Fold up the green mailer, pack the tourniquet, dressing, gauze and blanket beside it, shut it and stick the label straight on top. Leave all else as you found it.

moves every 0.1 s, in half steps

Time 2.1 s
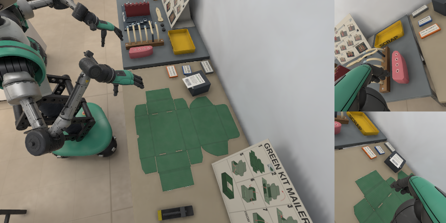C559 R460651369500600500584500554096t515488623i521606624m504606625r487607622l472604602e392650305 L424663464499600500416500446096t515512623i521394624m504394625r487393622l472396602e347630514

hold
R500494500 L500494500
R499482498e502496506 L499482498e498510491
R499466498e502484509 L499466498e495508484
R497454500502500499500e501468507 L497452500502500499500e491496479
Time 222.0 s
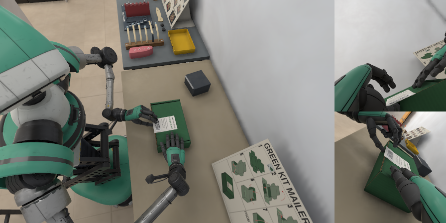C559 R510697304499598520495480598030t555604574i527643597m505655600r482645597l460623585e452653216 L489684342586547482451586491030t515476624i524431625m506431625r490459566l479461559e421664431

Ri500500501 L510484502
Rm499491509 L510482502
Rr500498502 L511484501
Ri500501498m499491509 L513486503
Rm499491510
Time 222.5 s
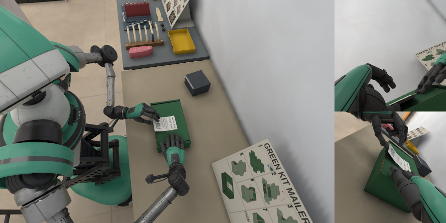C559 R510696304499598520495480598030t555604574i527643597m504654601r482645597l460623585e452653216 L491680343586547481450586492030t515476625i524431625m506431625r490459566l479461559e422662432

Ri500500499
L502500499
Rm499490510
Rr501498502 Lt500496500i500503500m500502500
Ri501501497 Lt500494500i500505500m500505500
Ri501502497r501498502 L503500500i500505500
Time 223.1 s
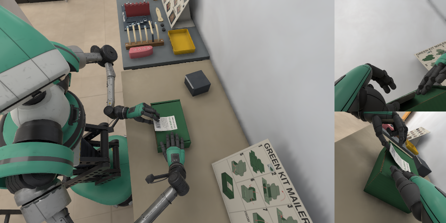C559 R510696304499598521495479598029t555604574i527642599m504654602r482644598l460623585e452653216 L491680343586547481451587492024t515472625i524434626m506433625r490459566l479461559e422662432

R500510497493500501500r500498503 Lt500495500i500506500m500505500
Ri500502496 Lt500496500i500506500m500505500
Ri500502496r500499502 Lt500495500i500506500m500505500
Ri500503495r500499501 Lt500495500i500506500m500505500
Ri501503494r500500501 Lt500495500i500506500m500505500
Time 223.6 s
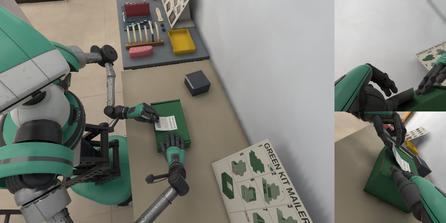C559 R510696304499598521495479598030t555604574i527643598m504654602r482644598l460623585e452653216 L491680343586547481451587492007t515464625i524444626m506442625r490459566l479461559e422662432

Ri501504493r500499501 Lt500495500i500506500m500505500
Ri500502497m499490510r501500500 Lt500495500i500505500m500505500
Rr500500499 Lt500495500m500505500
Lt500496498i499504498m500501499
Ri500501498r500500501 L503502500t501490496i498507497m500503498r500500498l500500498
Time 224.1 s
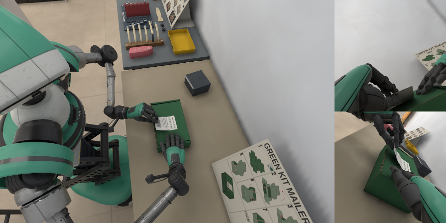C559 R510696304499598520495480598030t555604574i526643598m504654601r482645597l460623585e452653216 L491680343586547481451587492000t515461625i524448626m506448625r490459566l479461559e422662432

Ri500501499r500500501 Lt502484493i497510496m500505496r500500497l501500497
Lt502483493r500500497
Ri500501498r500499501 Lt502487495i498507497r500500497l501499497
Ri501502497m499489511r500498502 L503502500t501491497i499505498m499504498r500500497
Rr500498501 Lm499505498r500500497l500500498
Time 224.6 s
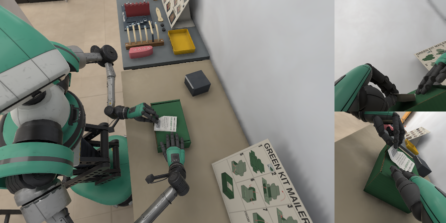C559 R510696304499598520495479598030t555604574i527643598m504654601r482645598l460623585e452653216 L492680343586547481451587492000t515458623i524450625m506448624r490459561l479460555e422662432

Ri500500499r500500499 Lr500500497l500500498
L503500500t502491497l500499498
Rr500499500 Lr500499497l500499498
Ri500501498r500500501
Ri500501497m499489511 L503500500
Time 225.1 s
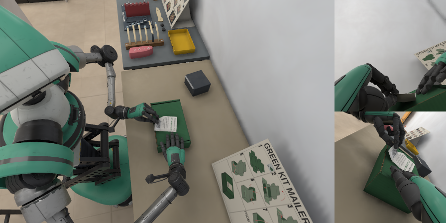C559 R510696304499598521495479598029t555604574i527642599m504654602r482645597l460623585e452653216 L492680343586547481451587492000t515458624i524450625m506448624r490459557l478459552e422662432

Ri500502497 L508494501r500499498l500499499
L514484502
Ri500502496 L515480503e510488502
Ri500502496 L515480503e513486503
Ri500502496r500501499 L515480503
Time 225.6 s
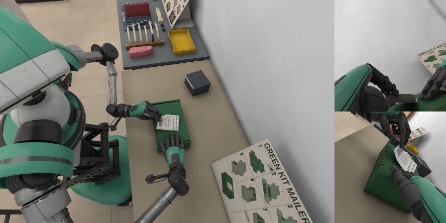C559 R510696304499598521495479598030t555604574i526643598m504654602r482645597l460623585e452653216 L495676343586547481451587492000t515458624i524450625m506448624r490458556l478458551e423660432

Ri501502495r500501498 L515480503
Ri501502494m499488511r500499500 L515478503
Ri500501498 L514480502
Ri500499502 L508488501
Rm499488512
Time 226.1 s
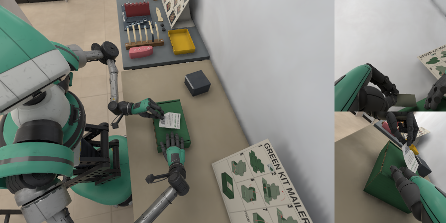C559 R510696304499598520495480598030t555604574i527644596m504653601r482645597l460623585e452653216 L498672344586547481450586492000t515458624i524450625m506448624r490458556l478458551e425658433

Ri500499502
hold
L502500499
hold
R500500497 L504492502493494501500
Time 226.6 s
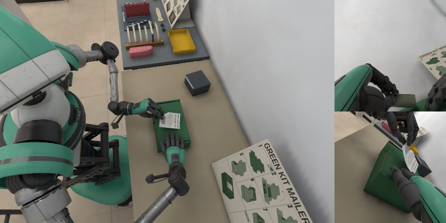C559 R510696304499598520495480598030t555604574i527644597m504654602r482645597l460623585e452653216 L498672344586547482451586491000t515458624i524450625m506448624r490458556l478458551e425658433

R500482497 L508478509482486499500
R506466495 L512470511472480497500i498504498m500505497r499499500
R515454493 L513472510469478497500
R533456494 L515476509469478497500m499506497e519520469
R552464494m501507494 L516482507470478498500
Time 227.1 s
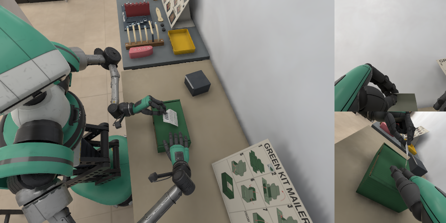C559 R515687303499598518495482598024t555604574i527644597m503642613r482645597l460623585e455651217 L502665347590541486456582462000t515458624i524449625m506448624r490457556l478458551e427663428

R552478497m501509491 L515488506476482499500
Rm501509492 L508496504487490500500m500505497
R507498499m500505494
hold
Rm500502497
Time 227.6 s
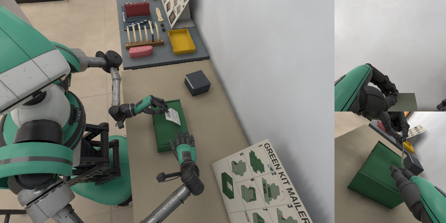C559 R520685302499598517495482598029t555604574i527644597m504651605r482645597l460623585e459652221 L503664347591540488459578453000t515458624i524449625m506448624r490457556l478458551e429665424

Rm500503497
hold
L500498497
Rm500502498
Rm500501499
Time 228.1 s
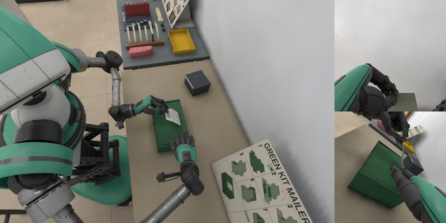C559 R520685303499598517495483598030t555604574i527644597m504654601r482645597l460623585e459652221 L503664347591540488459578453000t515458624i524449625m506448624r490457556l478458551e429665424

Rm500501499
hold
L501502502
R499500506 L510512502
R499502511 L517524505500498500500
R497502515 L504532502
R496502514 L483538498500498500500t501492498m500506497
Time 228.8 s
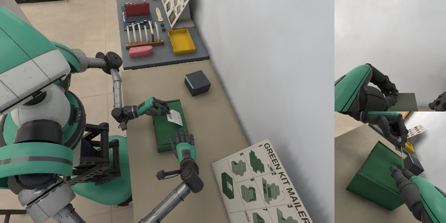C559 R520686305499598517495483598031t555604574i527644597m504655600r482645597l460623585e460652222 L505669348591540489460578453000t515458624i524449625m506448624r490457556l478458551e429666423

R496502514 L469544494e491516495
R494502512e504496502 L471546493e491514495
R497502513 L478548495e489514493
R497502518 L485546497
R487508551 L492532499
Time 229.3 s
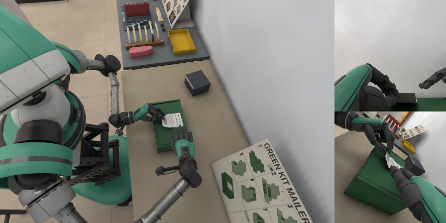C559 R519686308499598517495483598031t555604574i527644597m504655600r482645597l460623585e461652223 L499680346591540490460579453000t515458624i524449625m507448624r490457556l478458551e426670421

R480516580
R482530573 Lt500490496i499505499m499507496
R490544544 Lt500489495m499508495
R497548518 Lt500487495i498506498m499509495
R498546504 Lt500486494
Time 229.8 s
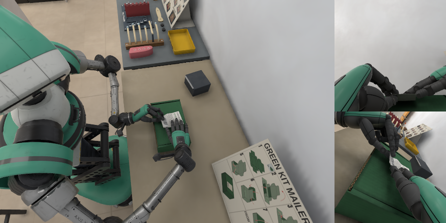C559 R516695322499598518495482598032t555604574i527645595m504656600r482645597l460623585e463658230 L499681346591540489460579453000t515459624i523450625m507448624r490457556l478458551e425671421

R500530500
Rm500498502 Li499505498
Rr500499502
R499512498i499496505
Ri499495506m500495506
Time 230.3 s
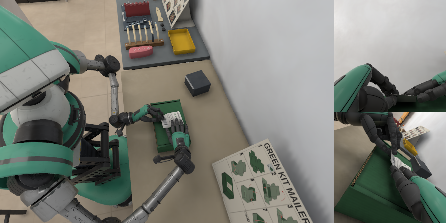C559 R516697322499598521495479598034t555604574i527647592m505657597r482647595l460623585e462659230 L499681346591540490460579453000t515458624i524450625m507448624r490457556l478458551e425671421

Rr500497504
Ri499494507m500494507r500496505
Ri499493508m500493507 L498498501
Rm500493507
Ri499493508m500494506 Li499504499m498510495
Ri499493508
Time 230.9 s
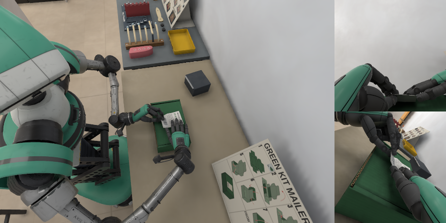C559 R516697322499598521495479598032t555604574i527646594m505655599r482646597l460623585e462659230 L498681346591540490460579453000t514458624i524450626m506448624r490457556l478458551e425671421

Ri499492509m499495507
R499502496
R499480496i499491509
R503466482i500492509m500492509
R509462457r499500500
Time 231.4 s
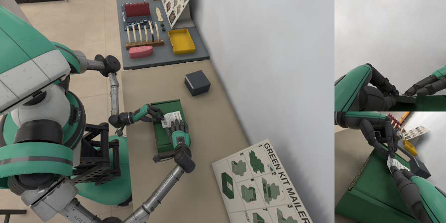C559 R516693321499598519495481598026t555604574i526638602m504650606r483643599l460623585e463658229 L498681347591540489460578453000t514458624i524450626m504449624r490457556l478458551e425671421

R513476433i501500500m500501498r500501498
R515500423i500505495m500505495e482480465
R513524436i500506493m500505495
R508538465
R502534490500498500500 L503494500t502487495i498505498m501509495
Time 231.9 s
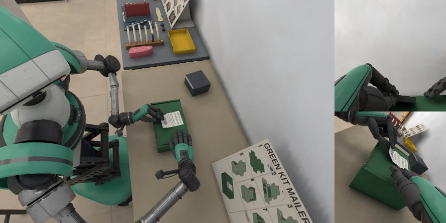C559 R519693306499598518495482598029t555604574i527642598m504653603r482644598l460623585e459654223 L498681346591540490460579453000t514458624i524450626m504449624r490457556l478458551e425671421

R500520500i500501499 L507480502
Rm500499501 L513468503
Ri500500501r500499502 L515464503t501492498i499503499m501505497
Rm501498503 L515466503
Ri500499501m501496504 L515466503i499504498e514486504
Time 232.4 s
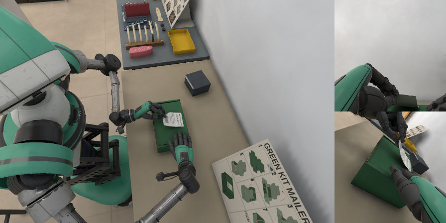C559 R519696306499598519494481598032t555604574i527644596m504656599r482646596l460623585e458655223 L501675347591540490460578453000t515458624i524449626m505450623r490457556l478458551e427669422

Ri500499500m501496505 L515464503t500492497e514484504
Rm500496505 L515466503e513486503
Ri500499501m500495505 L514464504e510488502
Ri500500501m500497504 L511464504e510488502
Rm500496504 L510470502
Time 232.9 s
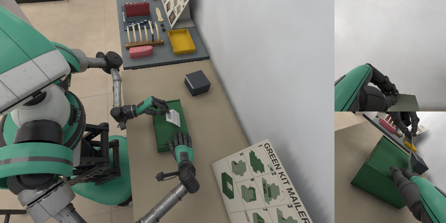C559 R519696306499598520494480598031t555604574i527644597m504655600r483645597l460623585e458655223 L505665348591540490460578453000t515458624i524449625m506450623r490457556l478458551e430665423

Rm501495506
Rm501496504
Ri500499501m501494506
Rr499499501
Rm500493507
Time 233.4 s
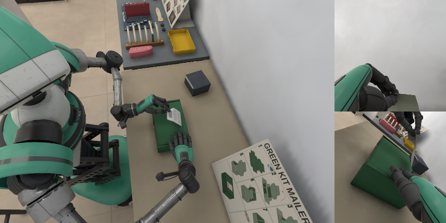C559 R519696306499598520494480598030t555604574i527643597m504655600r482645597l460623585e458655223 L505663348591540490460578453000t515458624i524449625m506450623r490457556l478458551e430665423

Ri500500499
Ri500501498r500498501
Ri500500499m501495506
hold
Ri500500501r500500501
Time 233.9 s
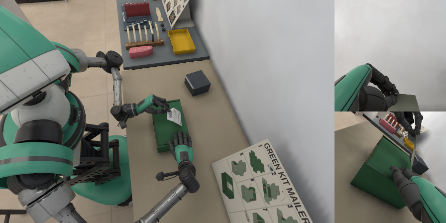C559 R519696306499598520494480598030t555604574i527643596m504655600r482645597l460623585e458655223 L505663348591540490460578453000t515458624i524449625m506450623r490457556l478458551e430665423

Rm501493508
Rr500499502 L500502500500498500500
Rm501492509r500498502 L502510499496492498500
Rr500498502 L502520496492486499500
L495530494
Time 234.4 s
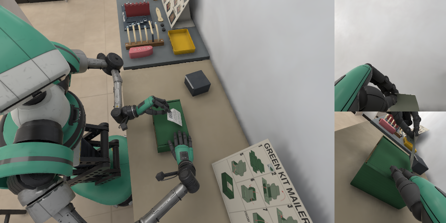C559 R519696306499598520494480598030t555604574i527644597m504654601r482644598l460623585e458655223 L506665348592539493463577449000t515458624i524449625m506450623r490457556l478458551e431667420

Rm500492509 L488534494
L480534498
L476534496e492510496
Rm500493508r500499501 L478536495e492510496
Rm501492508 L482538497e491512495
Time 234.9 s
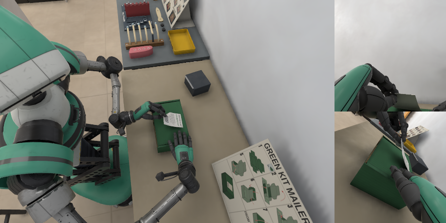C559 R519696306499598520494480598030t555604574i527644597m504654601r482644598l460623585e458655223 L501674346592539494464577447000t515458624i524449625m506450623r490457556l478458551e429671419

L487540497t499492497i499504499e489512493
L490540498e491512495
Rr500500501 L493526498e495506494
Li499505498
Rm501492508 Lt497493497i498507497m499509495
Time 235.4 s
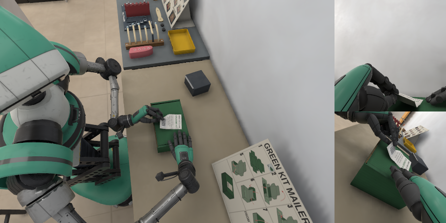C559 R519696306499598520494480598030t555604574i527644597m504654601r482645598l460623585e458655223 L498681346592539494464577447000t516456623i524448626m506448624r490457556l478458551e427673418

Rr501498502 Lt497491497i498507497
Rm501491509r501497503 L504504502t497490496m499510494
Rr500498501 L505496503
Rr500500499 L508484504m501509495
R499508498 L510476502
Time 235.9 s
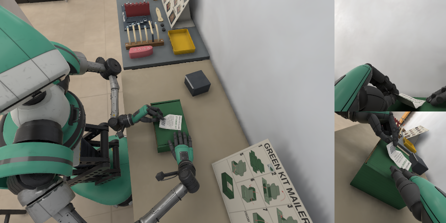C559 R519696306499598520494480598030t555604574i527644597m504653602r482644598l460623585e458655223 L498680346592539494464577447000t514455623i524449625m504449623r490457556l478458551e427672418

L508474501
L506484501
hold
hold
hold
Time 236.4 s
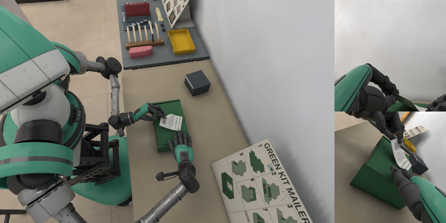C559 R519696306499598520494480598030t555604574i527644597m504654601r483644597l460623585e458655223 L500676346592539494464577447000t516456623i525449625m507449623r490457556l478458551e428672418

L504488502499496498500
Rm501491509 L507476502496494498500
L508470501493490495500
L508472501492486493500
L508474501489480493500e500530459
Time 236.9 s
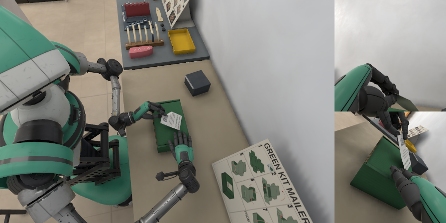C559 R519696306499598520494480598030t555604574i527644597m504654602r483644597l460623585e458655223 L501671347593536499470576442000t516456623i525449625m507449623r490457556l478458551e429673415

Rm500491510 L509476498485476491500e492542445
L506482498484474490500e490544436
L506486498486472488500e491538435
Rm500492509 L506492498486472488500e489536432
Rm501491509 L505494496487474490500e489530435
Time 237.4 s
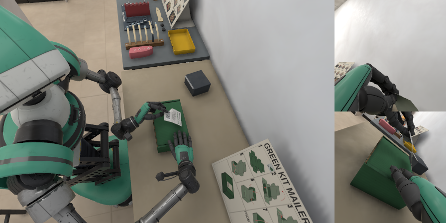C559 R519696306499598520494480598030t555604574i527644597m504654602r483644597l460623585e458655223 L503666347594530514488570429000t516456623i525450625m507449623r490457556l478458551e427683400

Rm501490510 L503496497491484495500
Rm501489510 L502498499
Rm501491509
hold
L500502500
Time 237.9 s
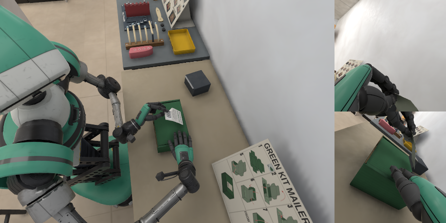C559 R519696306499598520494480598030t555604574i527644597m504653602r483644597l460623585e458655223 L503666347594528521498566425000t516456623i525449625m507449623r490457556l478458551e426685395

Rm500491509 L502512499503494500500e486512483
L500526497504488499500e478522469
L499532496e475520472
L496530498e475516484
L492526499t497491496m498509494e474514493
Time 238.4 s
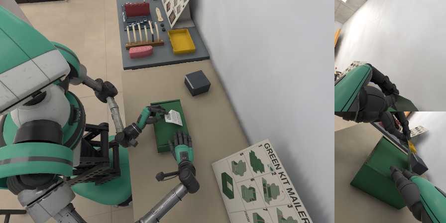C559 R519696306499598520494480598030t555604574i527644597m504654602r483644597l460623585e458655223 L503670347593527527502568426000t516456623i525449625m507449623r490457556l478458551e421688390

L486524498e474514493
L485522497e475512492
L487522497e475510492
L493516498
hold
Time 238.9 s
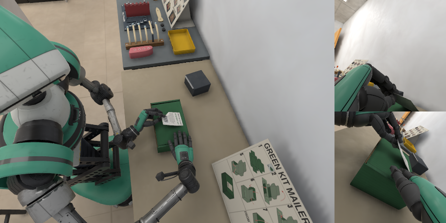C559 R519696306499598520494480598030t555604574i527644597m504653602r483644597l460623585e458655223 L500677346593527527502568426000t515456623i524450625m507450623r490457556l478458551e415691388

hold
hold
R500486500
R501464504
R512454524496490501500m501492507
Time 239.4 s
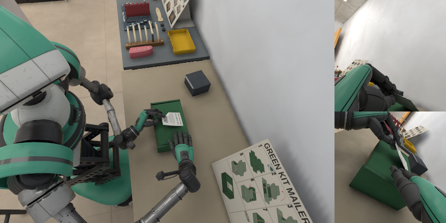C559 R519693306499598519494481598027t555604574i527644597m504647609r483644597l460623585e459654223 L500677346593527527502568426000t515457623i524450625m507450623r490457556l478458551e415691388

R522458544497480500500m500501499 L500500500
R526472561497474500500m500507493
R524486568498476501500m500507493
R517496569500480500500m500505495
R508498561500486500500
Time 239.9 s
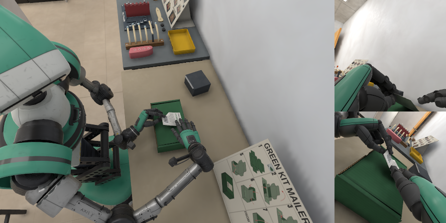C559 R524687319495598517477482596029t555604574i527644597m505651604r483644597l460623585e471654240 L500677346593527527502568426000t515457623i524450625m506450623r490457556l478458551e415691388

R502504537
R500512513
R500516500502500499500
R500516497
R500516500 L503500500
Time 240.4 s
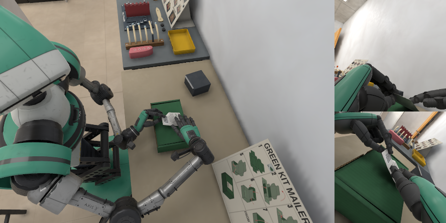C559 R525689325495598517473482594030t555604574i527644597m505653602r483644597l460623585e473655244 L500677346593527527502568426000t515457623i524450625m507450623r490457556l478458551e415691388

R500520500 L507502502
R500520500 L510502502
R500520500e499500498 L508502501
R499520498 L506500501
R500522497 L503500500
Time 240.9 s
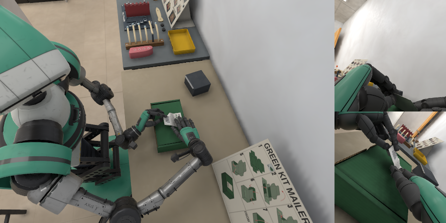C559 R525694325495598517473482594030t555604574i527644597m505654602r483644597l460623585e472656244 L502677346593527527502568426000t515457623i524450625m506450623r490457556l478458551e416691388

R499524496
R500522497i500501499
R500520497i500501499m499497504r500500501
hold
R499512498 Lt499490497m499508496
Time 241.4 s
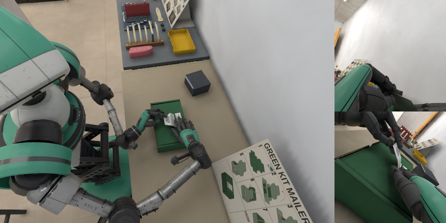C559 R525697325495598520473479594034t555604574i527646594m505658596r482648594l460623585e471658244 L502677346593527527502568426000t515457623i524450625m506450623r490457556l478458551e416691388

Ri501498502m498494507
Rm498494508 Lt499492497i498504498m499506496
Rm498493509 L498498501t499497499i499502500m499502499
Ri500496504m498492509r500497504 L498496504t500501500i500499500m500499500
Ri500495505m498492509r500496504 L498496504t500501500i500499500m500498500
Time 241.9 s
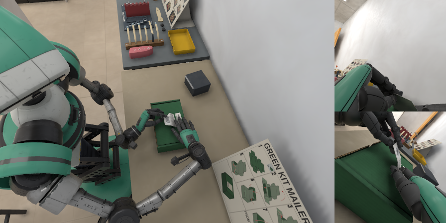C559 R525697325495598521473479594033t555604574i527646594m505657597r482648594l460623585e471658244 L501677347593527527502568426000t515458624i524448626m506450623r490457556l478458551e416691388

Rm498492510r500496504 L498496504t500501499i500498499m501497499
Rm498490511r500496504 L498496504t501501499i501495501m500497500
Ri501496504m498489512r500495506 L499496506t501504499i501490499m500494500r500501501l500501501
Rm498488511r500495506 L499496506t501510500i502482500m500489502r500500503l500500503
Rm498489511r500495506 L498496504t501511500i500485499m500490502r500501504l500501503
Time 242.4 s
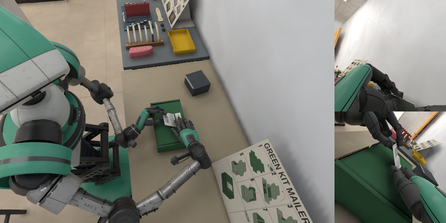C559 R525697325495598521472478594031t555604574i527643596m504655599r482645597l460623585e471658244 L501676348593527527502568426010t514466624i524442625m506442623r490458557l478459552e416691389

Rm498489511 Lt502511500i499492500r500502507l501502505
Lt502509500i499499500l501502504
Rr501495505 Lt502506500r500501505l500500503
Rm498489511 Li500501500m500499500l500500502
Lt502502501
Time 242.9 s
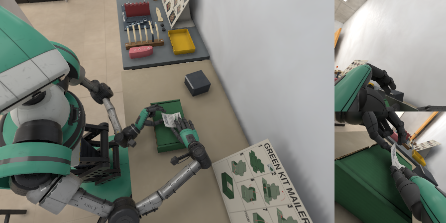C559 R525697325495598522472478594030t555604574i527642597m504655600r482645597l460623585e471658244 L501676348593527527502568426026t515476623i524434625m506435625r490460566l478460558e416691390

Rm498488512 Ll501500501
Lt502500501l501500501
Ri500499503
Rm498488512 Lt501499501
Ri500498503m499488513 L504500499
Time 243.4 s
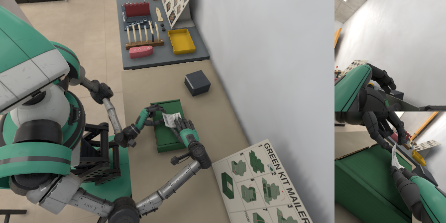C559 R525697325495597522472478593030t555604574i527643597m504654600r482644598l460623585e471658244 L501676348593527527502568426026t516475624i524435625m506435625r490460566l479461559e416691390

Ri501499501m499487513 Lt500499500
Rr502496504 Lt500499500
Rm498487513
Ri500499501
Rr501496504 L497502500t499499500
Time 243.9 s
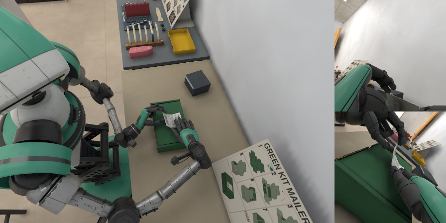C559 R525697325495597522472478593030t555604574i527643597m505654601r483644598l460623585e471658244 L501676348593527527502568426024t516474625i524435625m506435625r490460566l479461559e416691389

Rm498486514r501496505 L492504499
L487506497
Rr501497504 L486506498
L485504497t499497499
L482502497e483508495
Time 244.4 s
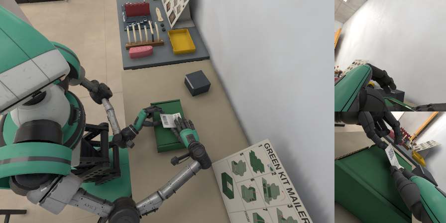C559 R525697325495597522472477593030t555604574i527643597m505654601r483645598l460623585e471658244 L498677347593527527502568426027t514477625i524435625m506435625r490460566l479461559e414691390

Rr501497503 L479502496t500494499e477510493
Ri499499501 L478500495t501493498e474510493
Rr499497502 L485500497t501497499e479506494
Rm497486513r499497503 L496502498t501500500
Lt500501501
